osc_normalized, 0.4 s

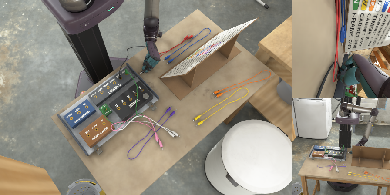R 313 121 -2, 10 -82 -56, 99 7 7, 0, tips 13 38 124, 15 60 127, 6 44 68, -9 40 60, -21 40 54. Base. Camera 845 -233 1149, -33 21 -92, 63 77 -5

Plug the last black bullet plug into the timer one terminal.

[0.002, -0.002, 0.034, 0.000, 0.000, 0.000, 1.00, 0.000, 0.000, 0.000, 0.000, 0.000, 0.000, 0.000, 0.001, -0.017, -0.006, 0.006, -0.010, -0.005, 0.004, -0.015, 0.000, 0.000, 0.000]
